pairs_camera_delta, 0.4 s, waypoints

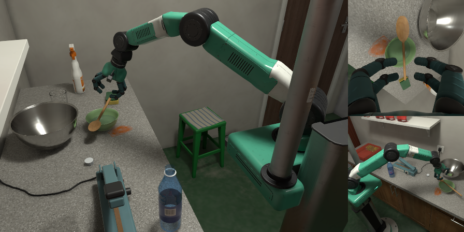R -281 -94 1148, -43 71 56, -90 -40 -18, 32, tips 18 -24 130, 18 24 131, -18 24 131, -18 -24 131. Camera 710, 0 -85 -52

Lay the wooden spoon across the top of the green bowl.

done
